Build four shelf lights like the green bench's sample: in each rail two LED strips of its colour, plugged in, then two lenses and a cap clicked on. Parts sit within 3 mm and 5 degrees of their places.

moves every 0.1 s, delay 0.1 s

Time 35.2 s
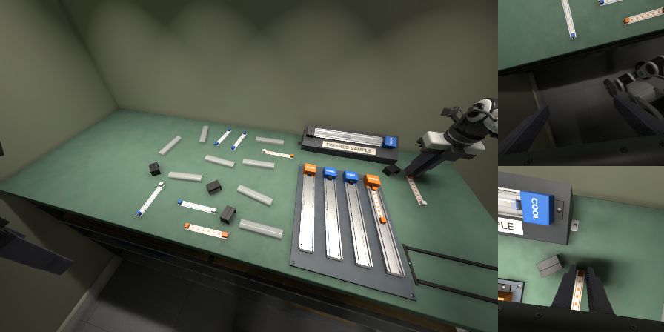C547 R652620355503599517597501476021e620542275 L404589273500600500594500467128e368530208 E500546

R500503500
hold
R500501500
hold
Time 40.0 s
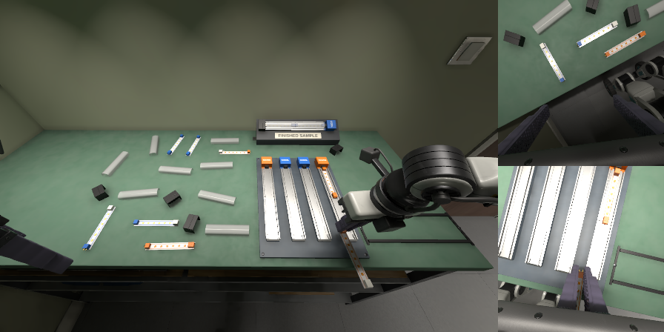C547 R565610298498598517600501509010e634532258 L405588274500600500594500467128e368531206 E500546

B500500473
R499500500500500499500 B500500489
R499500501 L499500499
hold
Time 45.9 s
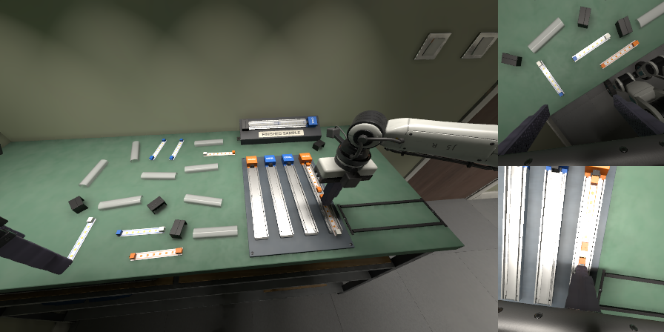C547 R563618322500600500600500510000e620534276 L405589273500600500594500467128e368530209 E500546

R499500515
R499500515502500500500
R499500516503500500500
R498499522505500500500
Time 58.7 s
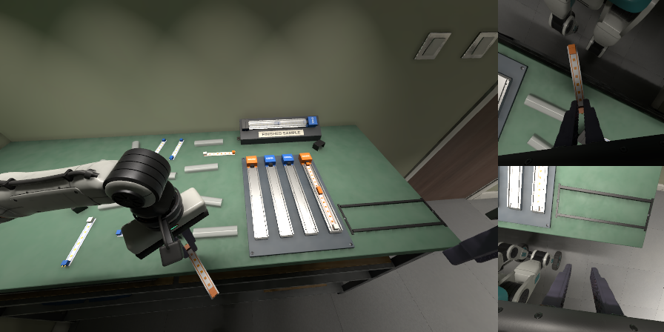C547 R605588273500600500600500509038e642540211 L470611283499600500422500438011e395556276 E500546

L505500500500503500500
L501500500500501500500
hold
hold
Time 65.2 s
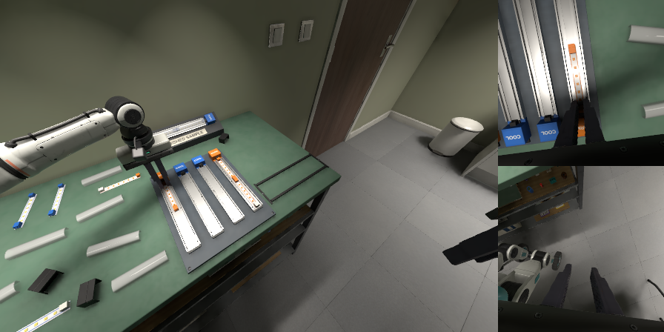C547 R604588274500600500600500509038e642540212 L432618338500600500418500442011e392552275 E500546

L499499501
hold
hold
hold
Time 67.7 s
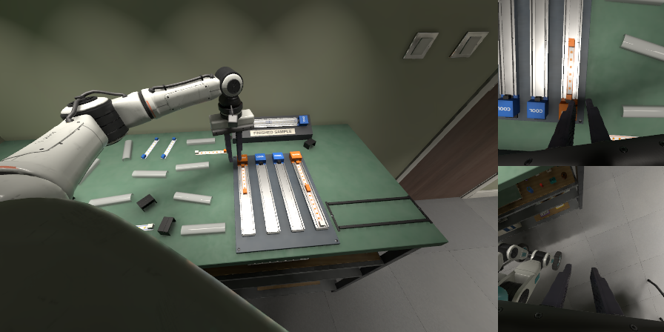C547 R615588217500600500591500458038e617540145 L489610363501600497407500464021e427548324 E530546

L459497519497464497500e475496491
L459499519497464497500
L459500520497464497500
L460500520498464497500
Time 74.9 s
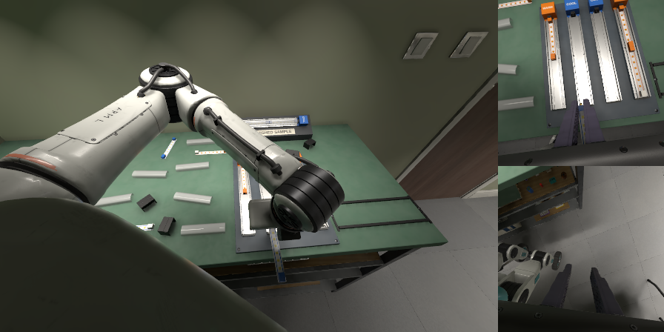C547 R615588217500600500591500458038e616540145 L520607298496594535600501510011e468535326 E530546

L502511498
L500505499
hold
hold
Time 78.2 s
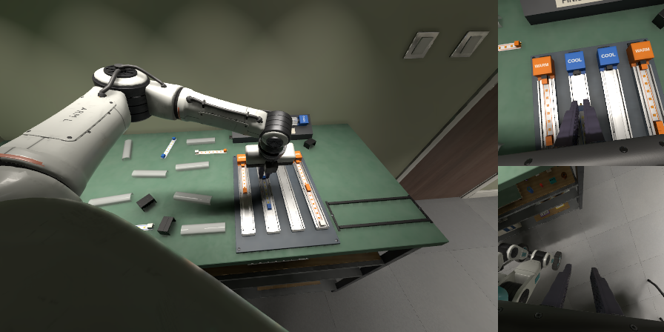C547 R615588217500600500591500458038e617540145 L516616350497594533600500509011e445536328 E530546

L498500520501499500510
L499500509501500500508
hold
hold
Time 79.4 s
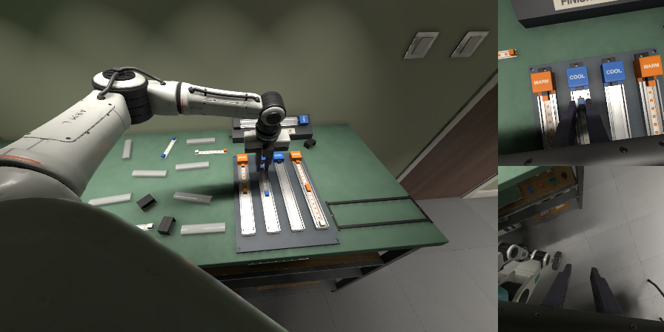C547 R615588217500600500591500458038e617540145 L516617356498599517600500510019e445537328 E530546

L501501489486500498500
L501500493491500499500
hold
hold
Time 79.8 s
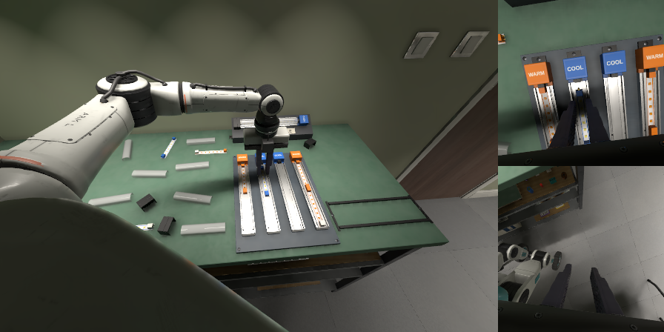C547 R615588217500600500591500458038e617540145 L516617352500600500600500510019e445539328 E530546

L499500500500500500481
hold
hold
hold
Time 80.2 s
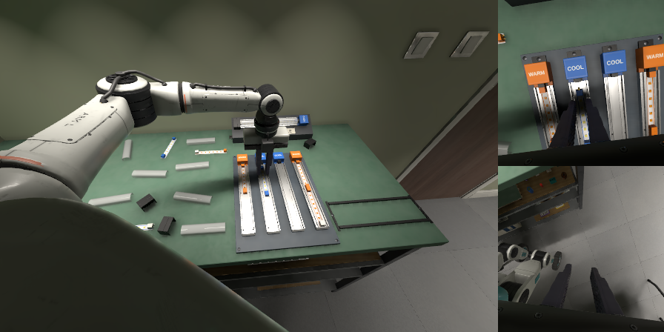C547 R615588217500600500591500458038e617540145 L516617352500600500600500510019e445539328 E530546

hold
hold
hold
L500500503
L500500505
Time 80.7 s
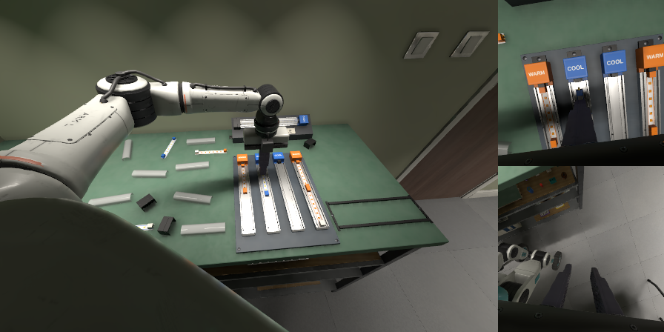C547 R615588217500600500591500458038e617540145 L516617352500600500600500510000e445539328 E530546

L500501509
L499501512e503496500
L498500515501500500500e503497500
L499499516502500500500e503499500
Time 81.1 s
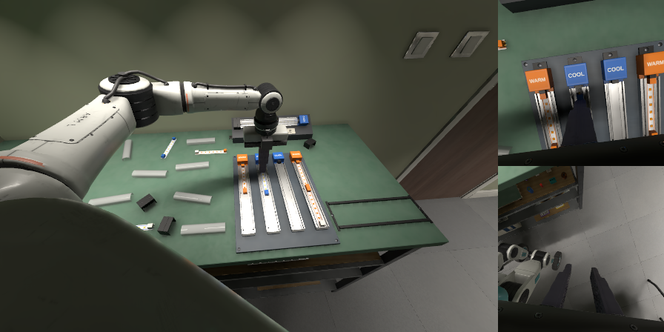C547 R615588217500600500591500458038e617540145 L516618355500600500600500510000e446539328 E530546

L499500515503500500500
L498499520505500500500
L498499523505499500500
L497499526506499500500
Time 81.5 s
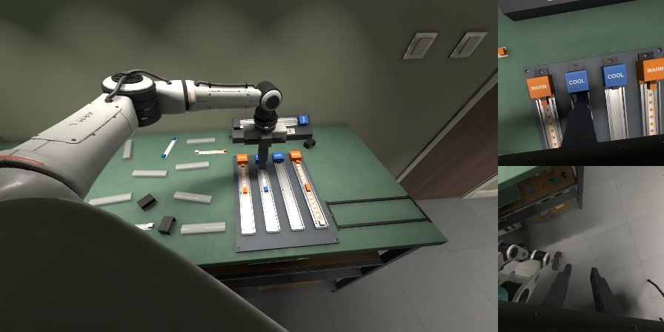C546 R615588218500600500591500458038e617540145 L516617359500600500600500509000e448539329 E530546

hold
hold
L499500513505498499500
L500499501502498499500
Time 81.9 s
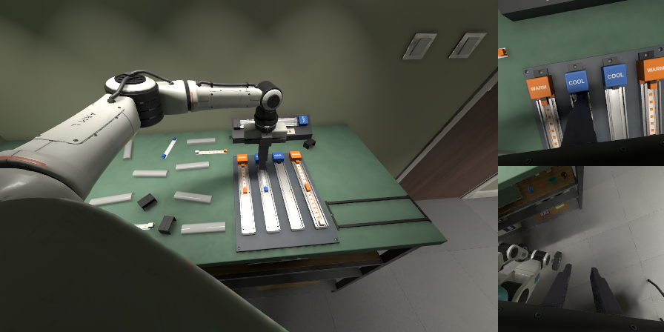C546 R615588218500600500591500458038e617540146 L516618359499600499600501508000e449539329 E530546

L499493499
L495485501502500500521
L482480510503501500500
L467481518504502500500
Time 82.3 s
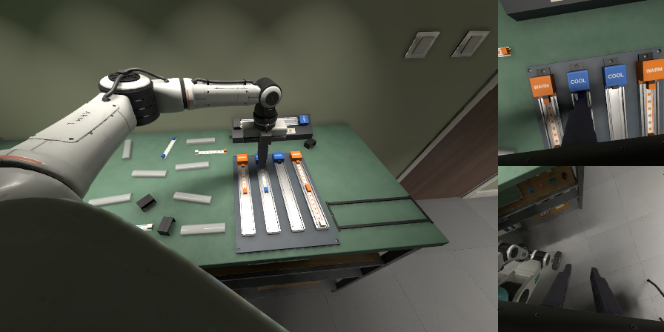C547 R615588217500600500591500458038e617540145 L515614358500600499600500510000e446538328 E530546

L455488523504502500500e463491496
L450493526504502500500e463492493
L449498527504502501500
L449500527504502501500
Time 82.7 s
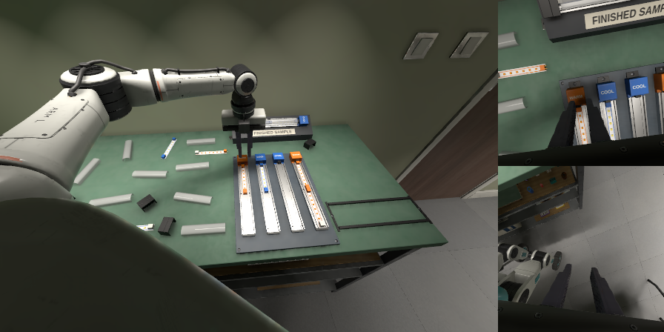C547 R615588217500600500591500458038e617540145 L497609367500600505600499507021e432535326 E530546

L449499527504502500500
L448499527504502500500
L448500527504503501500
L449500527504503501500e477499490
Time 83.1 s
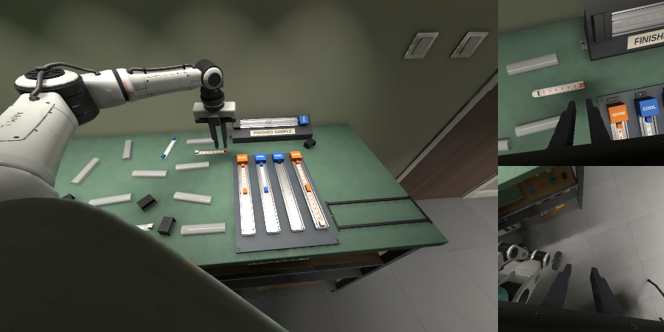C547 R615588217500600500591500458038e617540145 L474608379500599511600499503021e418535322 E530546

L449500528504502500500e480499490
L449500528504502500500e483500491
L448502527504502501500e487501492
L449502527505502500500e489501494
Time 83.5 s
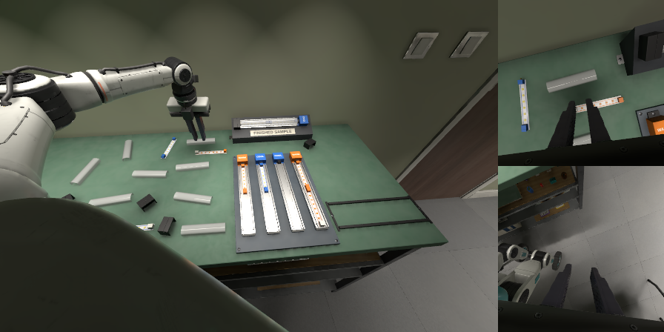C547 R615588217500600500591500458038e617540145 L451608391501599517600499499021e410535317 E530546

L450504527505502500500
L451506526504502501500
L459507522504502500500
L468508518503502500500
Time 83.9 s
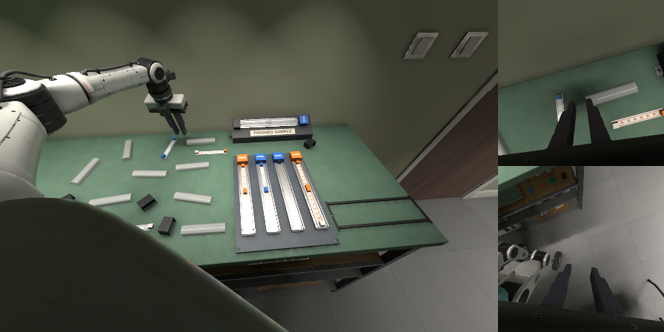C547 R615588217500600500591500458038e617540145 L429610403501597522600500496021e407537316 E530546

L478506512502501501500
L488504507
L495501503501500500500
hold
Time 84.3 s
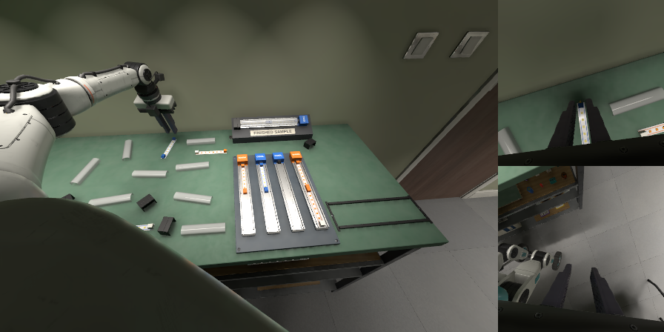C547 R615588217500600500591500458038e617540145 L418613408501597525600500494021e409539317 E530546

hold
hold
L501507500
L501513500
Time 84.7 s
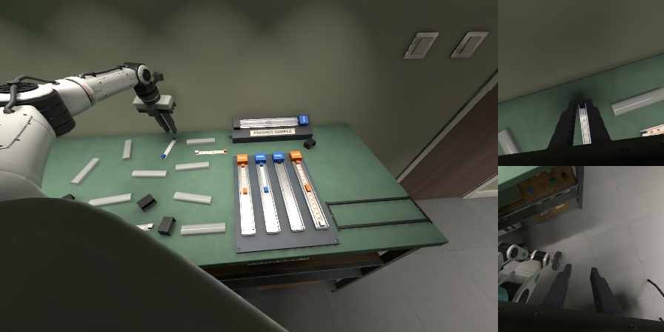C547 R615588217500600500591500458038e617540145 L418613408502597526600500494021e409539316 E530546

L500516500500501500500
L500515500
L500511500
L500506500
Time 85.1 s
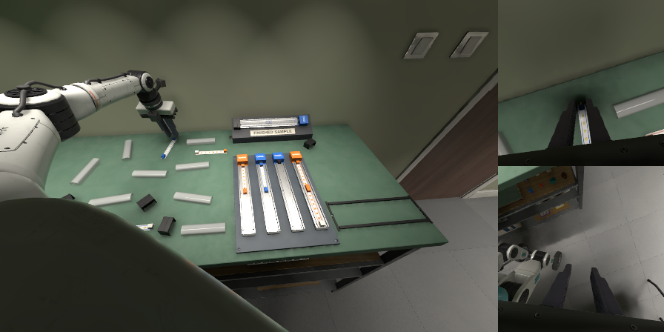C547 R615588217500600500591500458038e617540145 L418619408502597526600500493021e410541317 E530546

L500503500
L500501500
hold
L500500500500500500479
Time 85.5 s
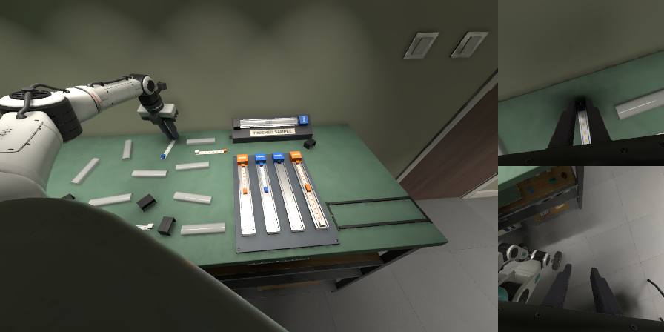C547 R615588217500600500591500458038e617540145 L418621408502597526600500493021e410542317 E530546

hold
hold
hold
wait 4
L500492500
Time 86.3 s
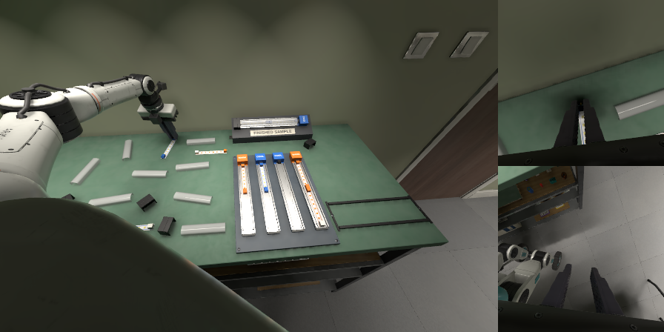C547 R615588217500600500591500458038e617540145 L418621408502597526600500493011e410542317 E530546

L501483500
L504472496
L509466491e486483492
L520467481500499500500
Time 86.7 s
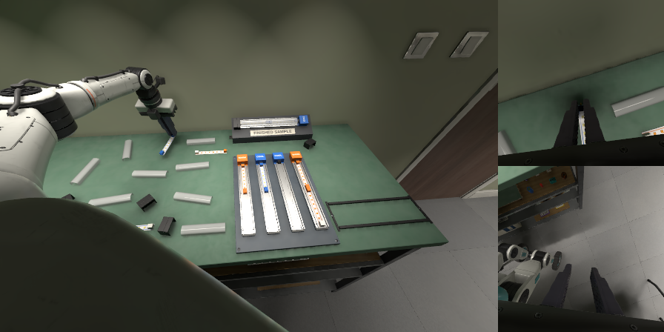C547 R615588217500600500591500458038e617540145 L419614407502597526600500493011e408539316 E530546

L531474471
L539484464499498500500
L543493460499498500500
L545498458
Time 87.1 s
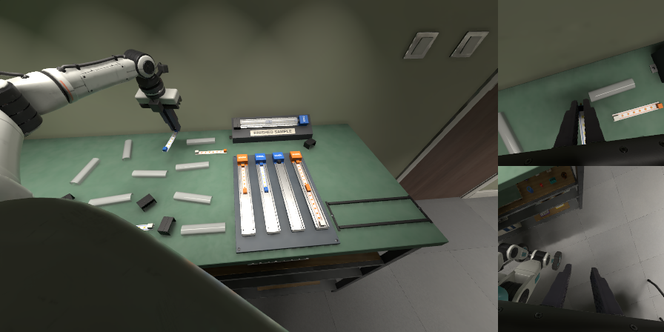C547 R615588217500600500591500458038e617540145 L431602396501596527600500495011e400534310 E530546

L546500458499499499500
L546501458499498499500
L546501458499498500500e506498504
L546501458499498500500e509497508
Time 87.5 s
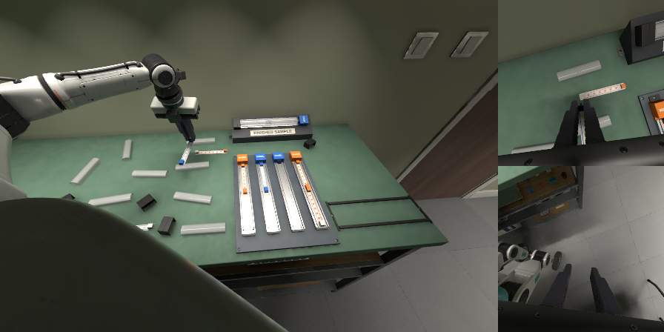C547 R615588217500600500591500458038e617540145 L451601378500596527600500498011e397535308 E530546

L547501458e513497511
L545501458499498500500e518496514
L545501458
L546500459499498499500
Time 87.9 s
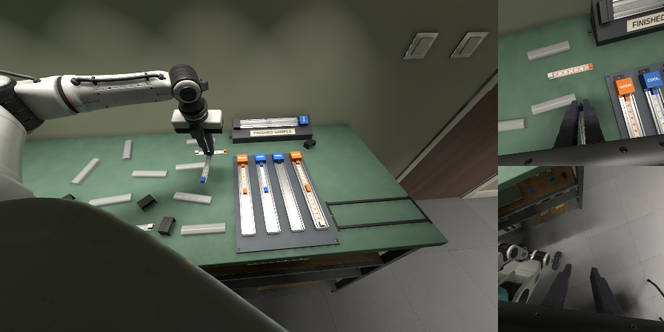C547 R615588217500600500591500458038e617540145 L471602360499596527600501501011e403533312 E530546

L545500459
L545500458499498500500
L545501458e546498520
L545501459500498499500e549497517
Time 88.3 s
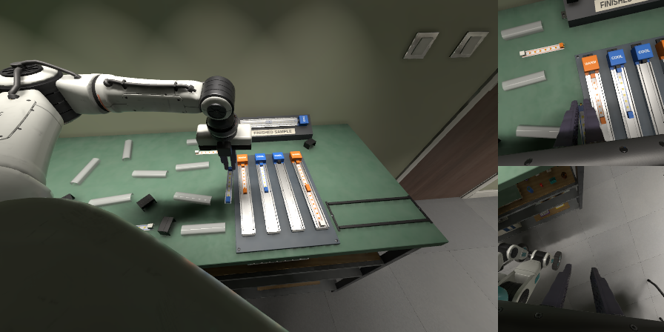C547 R615588217500600500591500458038e617540145 L491602342499596526600501503011e417533321 E530546

L545500459500498499500e552496514
L545500458
L545500458499498500500
L545501459
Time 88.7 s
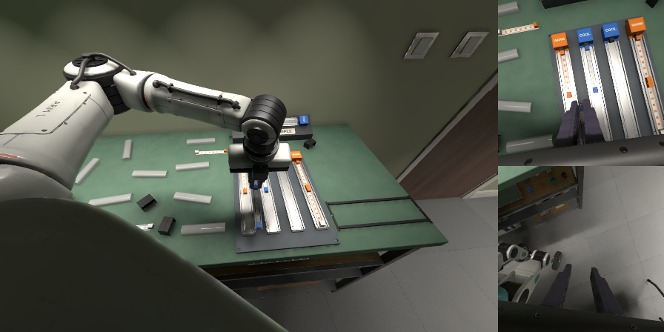C547 R615588217500600500591500458038e617540145 L511602324498596527600500506011e441532328 E530546

L545502459500498499500
L544508460e559503490
L540514464500499499500
L527520475
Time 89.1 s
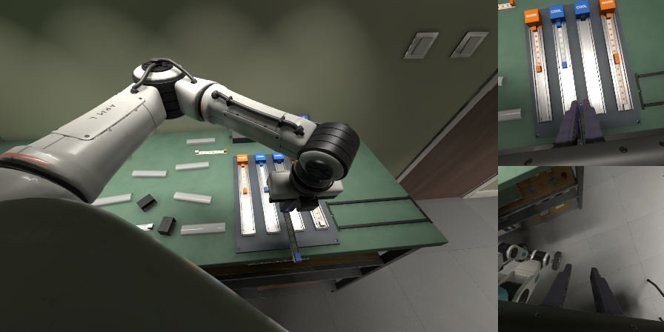C547 R615588217500600500591500458038e617540145 L531604306497596527600501509011e469533326 E530546

L514522487499500499500
L505518495
L501511499
L500505500
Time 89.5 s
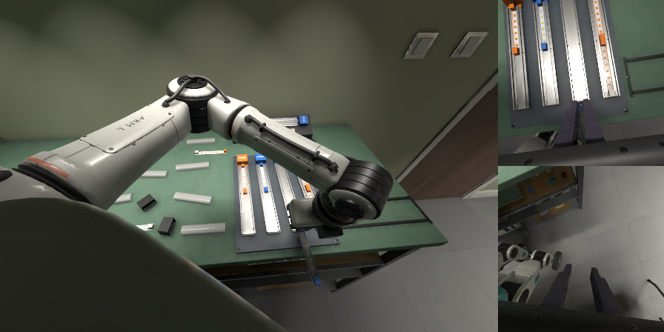C547 R615588217500600500591500458038e617540145 L539612298497597526600500510011e479538323 E530546

hold
hold
L500504501
L500507501
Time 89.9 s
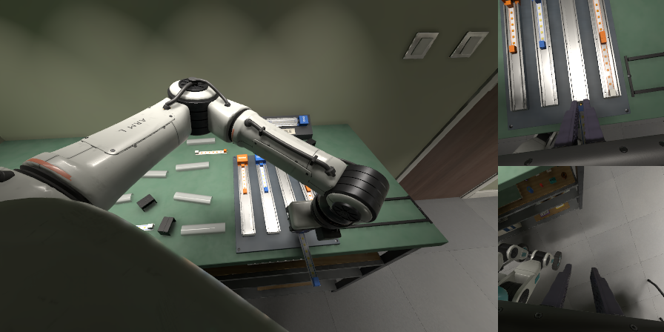C547 R615588217500600500591500458038e617540145 L539614298498597526600500509011e479539323 E530546

L500507501
L500505502
L499503504
L499502505
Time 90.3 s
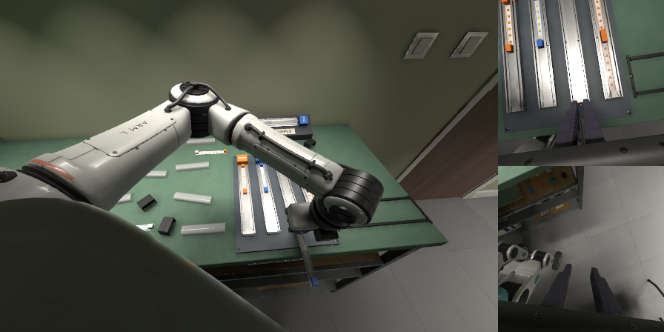C547 R615588217500600500591500458038e617540145 L539616299498597526600500509011e479541323 E530546

L499502506
L499503507
L499502510
L499502513
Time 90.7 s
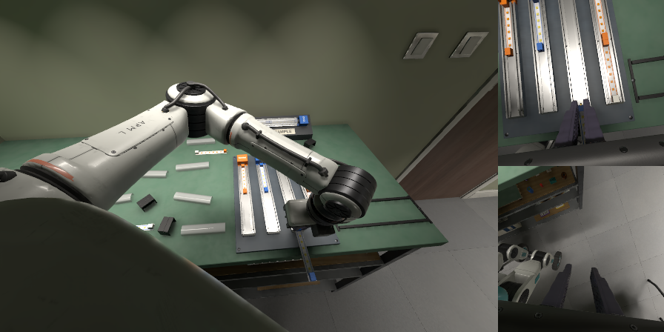C547 R615588217500600500591500458038e617540145 L539617302498597526600500509011e477541324 E530546

L499501515
L499501515
L499501509
hold
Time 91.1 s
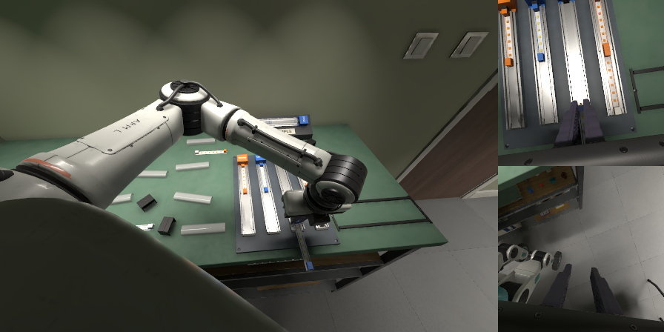C547 R615588217500600500591500458038e617540145 L538617308498597526600500509011e474541324 E530546

L500501501
hold
L500501503
L499501512e495495502
L497501524
L496500537
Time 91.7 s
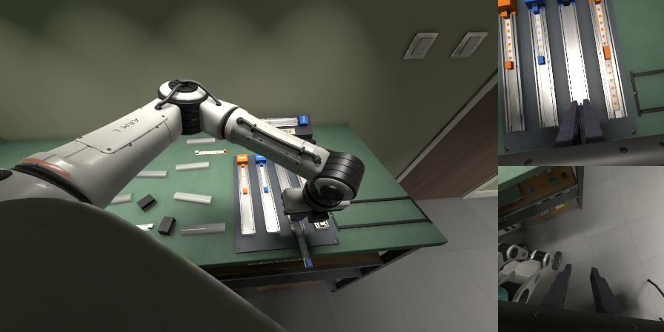C547 R615588217500600500591500458038e617540145 L538617310498597526600500509011e473540325 E530546

L496500548
L496500553
L495500553
L495500553e491498502
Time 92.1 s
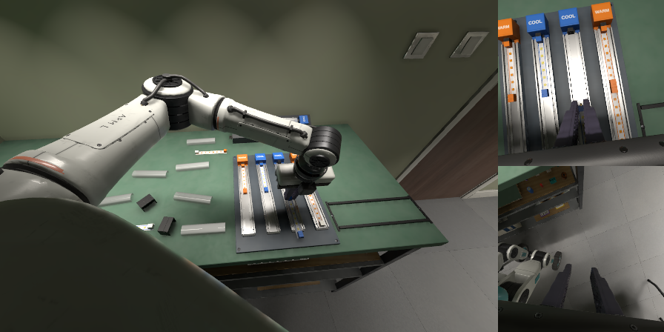C547 R615588217500600500591500458038e617540145 L536617329497597525600500510011e465539327 E530546

L495500552e495498501
Re500503500 L496500548e497499501
L496500542
L497499531
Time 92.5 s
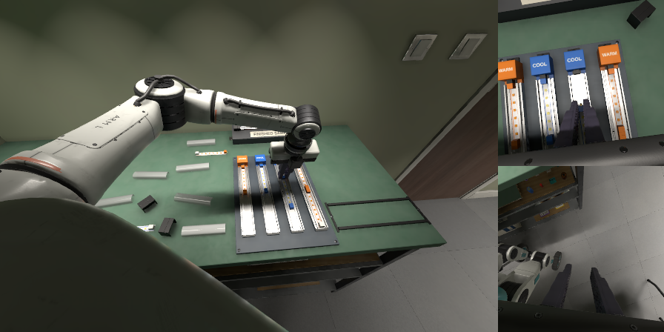C547 R615589217500600500591500458038e617540144 L534618352498597525600500509011e462539327 E530546

L498499521501499500510
L499500510501500500508
hold
hold
